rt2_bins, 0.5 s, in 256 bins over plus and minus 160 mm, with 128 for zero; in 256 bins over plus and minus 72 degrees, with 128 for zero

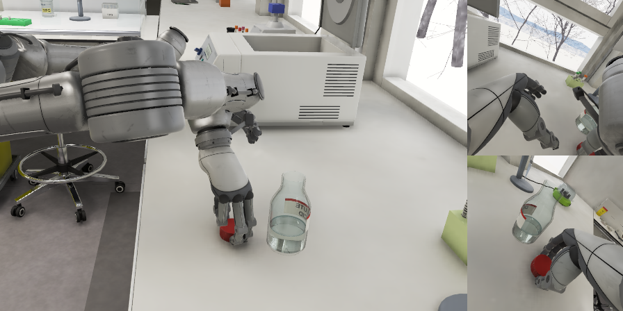R 599 -150 17, 0 0 -100, 27 -96 0, 41, tips 14 22 134, 26 80 135, 7 79 135, -11 43 68. L 614 23 121, 28 -78 -56, -94 -34 0, 95, tips 10 5 134, 25 -107 136, 6 -107 135, -11 -108 131. Camera 490 -810 487, 14 89 -44, 99 -13 5

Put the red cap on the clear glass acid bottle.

0 128 128 145 128 128 132 187 127 118 131 128 132 128 128 133 130 128 129 124 128 128 128 128 128 128 20 128 128 128 128 128 128 128 128 128 128 128 128
